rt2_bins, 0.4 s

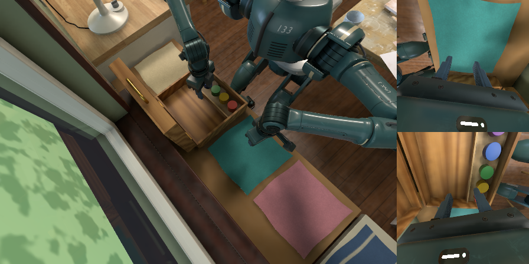R 402 -29 162, -2 6 -100, -95 -30 0, 50. L 380 246 131, 0 -5 -100, 98 -18 1, 50. Base. Camera 635 324 829, -14 -33 -93, -77 63 -10

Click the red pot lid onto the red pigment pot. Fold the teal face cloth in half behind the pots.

0 130 189 119 133 129 101 140 138 168 121 120 131 145 140 128 128 128
